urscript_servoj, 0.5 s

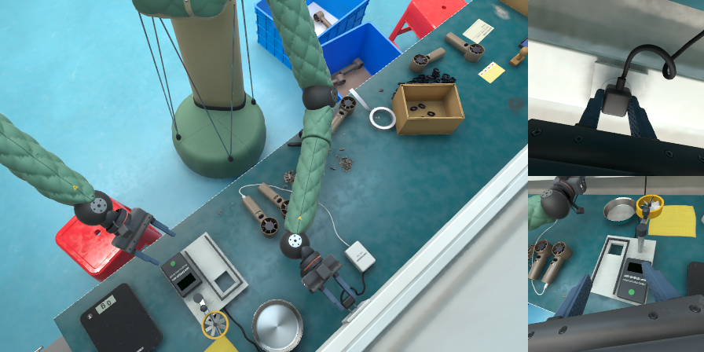R joints 98 22 -132 89 -5 7 -81, 872 58 209, 27 72 -64, 94 -34 1, 75. L joints 26 27 -21 72 -59 -54 92, 965 568 149, 70 71 1, -71 70 0, 35. Torso joints 803. Camera 1084 361 1221, -40 -4 -91, -8 100 -1
servoj([1.7021, 0.3856, -2.2971, 1.5501, -0.0919, 0.1188, -1.4197]) # right
rq_move(81) # right
servoj([0.4506, 0.4711, -0.3590, 1.2483, -1.0340, -0.9436, 1.5972]) # left
rq_move(174) # left
set_torso([0.803])

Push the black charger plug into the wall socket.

servoj([1.7008, 0.3837, -2.2972, 1.5463, -0.0916, 0.1211, -1.4191]) # right
servoj([0.4647, 0.4703, -0.3595, 1.2221, -1.0323, -0.9264, 1.6048]) # left
rq_move(196) # left
